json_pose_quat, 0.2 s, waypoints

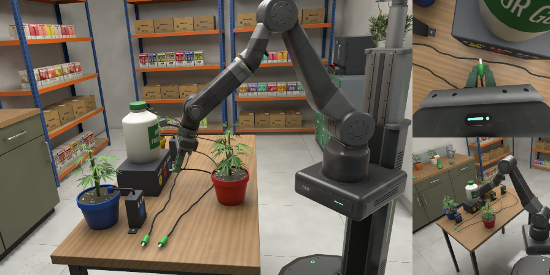R 541 -327 78, 31 -14 -94, -42 -91 -1, 14. Base. Camera 985 547 513, -52 -79 -32, -82 56 -5
{"arm": {"position": [0.541, -0.327, 0.078], "rotation": [0.035, 0.962, -0.213, 0.170], "gripper": 0.014}, "base": [0.000, 0.000, 0.000]}

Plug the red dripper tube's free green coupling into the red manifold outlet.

{"arm": {"position": [0.528, -0.347, 0.067], "rotation": [0.055, 0.933, -0.316, 0.166], "gripper": 0.000}}
